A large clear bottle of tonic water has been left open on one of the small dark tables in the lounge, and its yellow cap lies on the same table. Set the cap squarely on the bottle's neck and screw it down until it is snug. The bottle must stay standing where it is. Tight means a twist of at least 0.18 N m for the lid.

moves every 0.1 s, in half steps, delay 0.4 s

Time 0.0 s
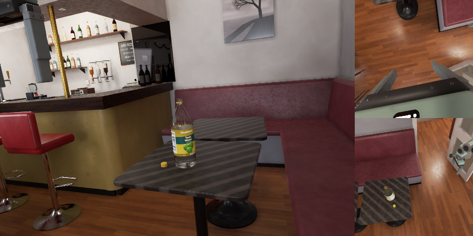C511 R431499354500600500594500465110e376422348

hold
B500498501
B499492502
B499485504
B499477507
B498469510
B497462512
B497456513
B497450515
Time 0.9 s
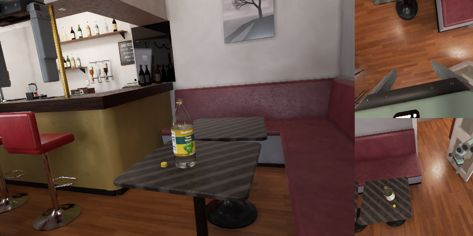C511 R435499354500600500594500466110e379422347

B497445517
B497441519
B497437520
B497433520
B496431521
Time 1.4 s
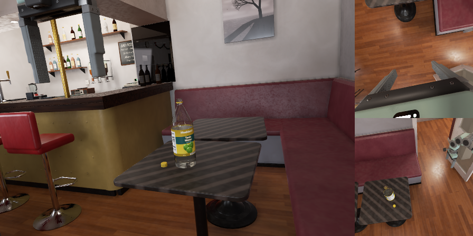C511 R456499353500600500595500470110e399422344

B496430522
B496429522
B497429522
B497430521
B496433521
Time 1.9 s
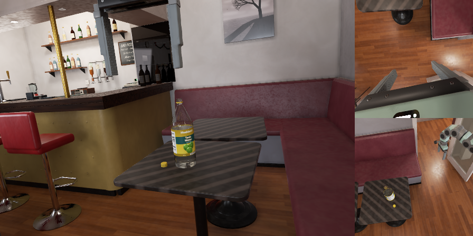C511 R489499354500600500598500478110e432422341

B496435520
B497439519
B497443518
B497448516
B497453514
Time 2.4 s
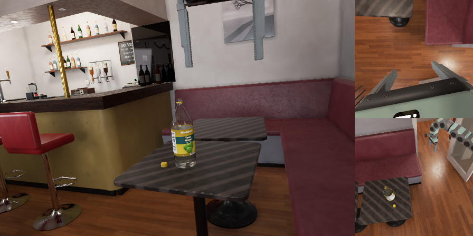C511 R524499358500600500599500486110e469422340

B498460512
B498467510
B498473508
B498480506
B499489504
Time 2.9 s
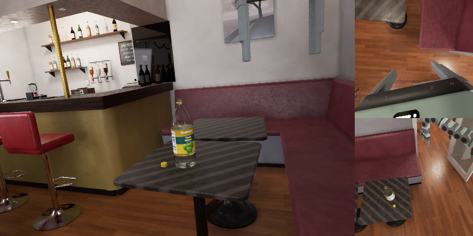C511 R550499363500600500600500492110e497422342

hold
hold
hold
hold
hold
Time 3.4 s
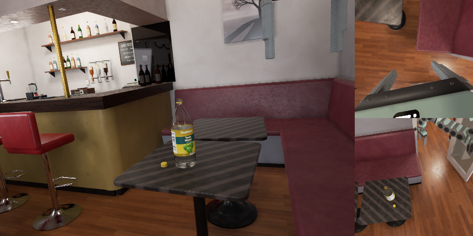C511 R560499365500600500600500495110e510422343

R500504500
R500512500e500512500
R500526500e500526500
R500538500e500538500
R500548500e501546502
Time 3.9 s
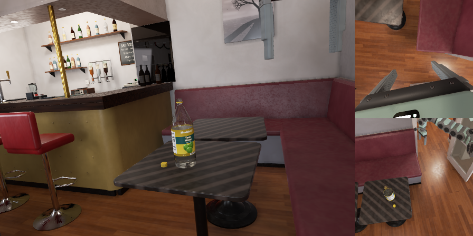C511 R559499365500600500600500494110e509422343

R500554500e498548501
R500550500e497546499
R500546500e497546499
R503546501e500550500
R501546502e501550502
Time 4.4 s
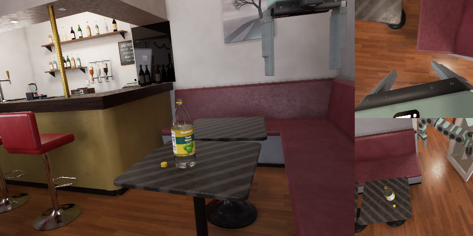C511 R559508365500600500600500494110e510430343

R500546500e501548502
R500546500e497544499
R500546500e500544500
R500544500e500546500
R500546500e500554500
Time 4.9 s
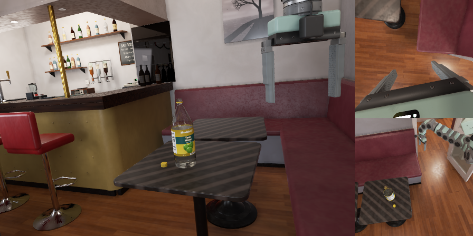C511 R559521365500600500600500495110e510443343

R500548500
R500528500e500524500
R500518500e500518500
R500522500e499530498
R499522498
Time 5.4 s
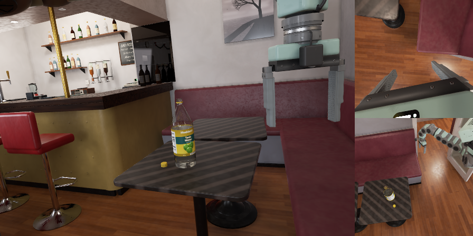C511 R559533365500600500600500494110e509455343

hold
hold
hold
Re500504500
hold
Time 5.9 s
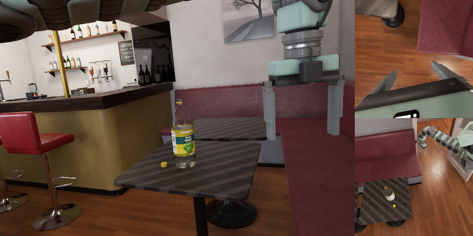C511 R559539365500600500600500494110e509462343

R500500500500500500460
R499504518504502498460
R498512545510504493460
R496512552511506491500
R495510539508504494500
